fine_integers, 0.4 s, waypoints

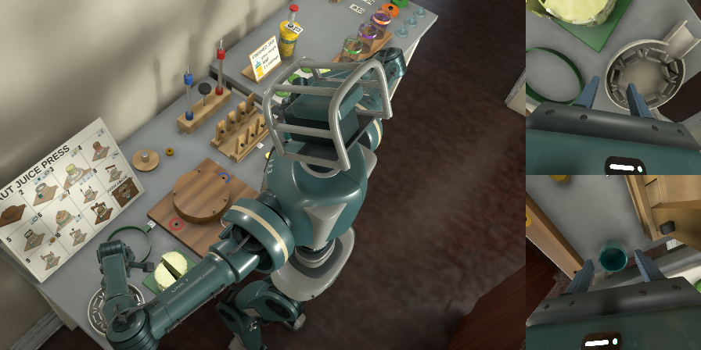R 304 -410 48, 0 -2 -100, 97 -26 0, 73. L 334 405 60, 1 0 -100, -38 92 0, 49. Base. Camera -175 659 1395, 26 -50 -82, -80 -59 11
30427,-40989,4751,24790,19033,-200,7300,33390,40518,6016,-6131,30695,-22,4946,0,0,0

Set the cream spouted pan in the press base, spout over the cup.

30383,-40937,2816,24872,18986,-151,4500,33376,40485,6069,-6097,30721,-28,4946,-9,0,0
